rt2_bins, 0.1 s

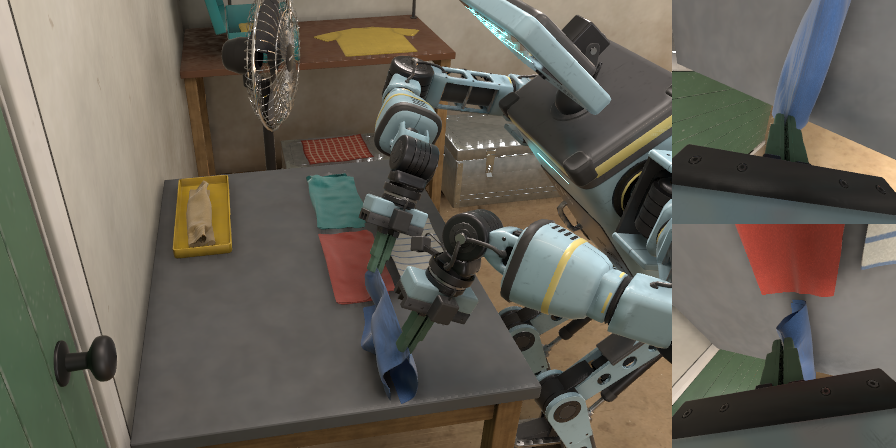R 568 124 860, 41 36 -84, -90 1 -43, 2. L 567 339 863, 44 2 -90, -90 -1 -44, 2. Base. Camera 789 1066 1554, -13 -84 -53, -99 17 -2

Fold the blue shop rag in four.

0 121 128 122 123 124 127 247 121 128 122 128 123 128 247 128 128 128
